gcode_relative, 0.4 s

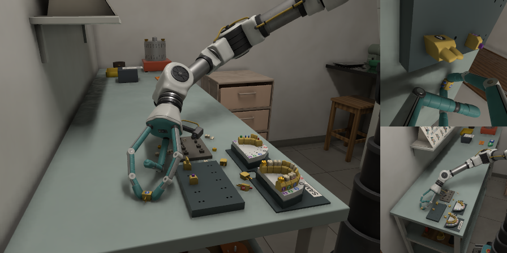R 616 72 5, 27 76 -59, 20 55 81, 43, tips 0 53 154, 13 7 200, -14 8 200. Base. Camera 606 518 311, -15 -92 -36, -99 16 -1

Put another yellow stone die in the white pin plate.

G91 G1 X0.0 Y0.0 Z0.0 A0.0 B0.0 C0.0 S27.3
M100 (index) -2.6 0.4 -0.1
M100 (middle) 3.3 -1.0 -1.0
